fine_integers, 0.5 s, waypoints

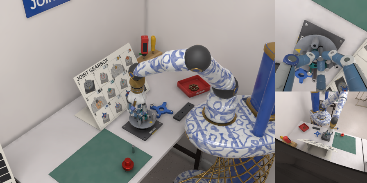R 435 -94 107, -1 -2 -100, 59 -81 0, 7, tips 0 -13 146, 9 5 146, -10 6 146. Base. Camera 662 1025 1148, -16 -77 -62, -98 20 0
43504,-9426,10742,29793,9627,-287,713,0,-1286,14594,884,484,14584,-1026,575,14586,0,0,0

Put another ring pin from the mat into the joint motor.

43520,-9392,9275,29787,9621,-264,0,0,-53,13972,-535,-418,13669,495,-335,13661,-4,5,-1
